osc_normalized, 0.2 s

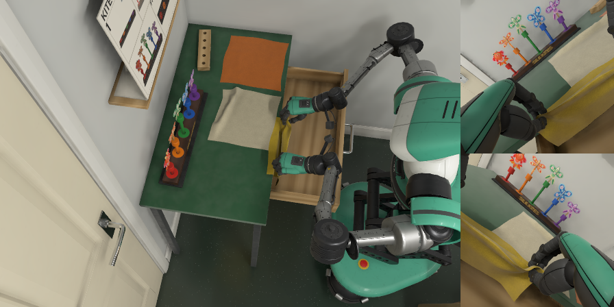R 508 -216 800, 34 3 -94, 94 9 34, 0, tips 17 40 122, 23 54 125, 6 53 124, -10 43 56, -22 42 51. L 511 -21 801, 34 -3 -94, -93 11 -34, 0, tips 17 -38 124, 24 -52 126, 7 -52 125, -10 -43 56, -22 -42 51. Base. Camera 542 682 2293, 9 -44 -89, -99 -17 -2

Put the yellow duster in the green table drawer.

[-0.004, 0.000, -0.029, 0.000, 0.000, 0.000, 1.00, 0.000, 0.000, 0.000, 0.000, 0.000, 0.000, 0.000, 0.000, 0.000, 0.000, 0.000, 0.000, 0.000, 0.000, 0.000, -0.005, 0.003, -0.031, 0.000, 0.000, 0.000, 1.00, 0.000, 0.000, 0.000, 0.000, 0.000, 0.000, 0.000, 0.000, 0.000, 0.000, 0.000, 0.000, 0.000, 0.000, 0.000, 0.000, 0.000, 0.000]
